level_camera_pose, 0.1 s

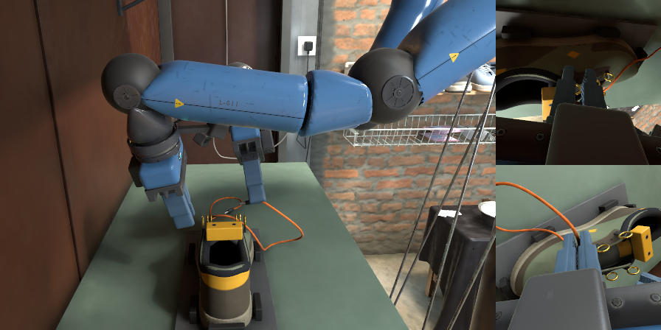R 17 294 657, 16 81 -56, -10 -55 -83, 6. L -99 286 568, 19 94 27, -7 -26 96, 12. Base. Camera 431, 0 34 94, 100 0 0
R504574414516581444490445417006 L475572392519594527493474596012 B500500500

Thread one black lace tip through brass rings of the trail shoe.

R496573411530579447509442419000
